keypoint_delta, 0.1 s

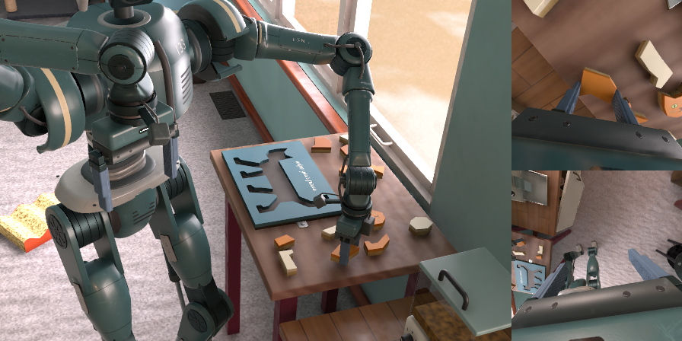R -159 575 797, 0 100 0, -69 0 -72, 110. L 251 1035 1181, 0 100 1, 48 -1 88, 56. Base. Camera 1070, 2 56 83, 100 -3 0

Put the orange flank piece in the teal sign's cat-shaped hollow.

R500500500 L497477505494501498505501503 B500500500
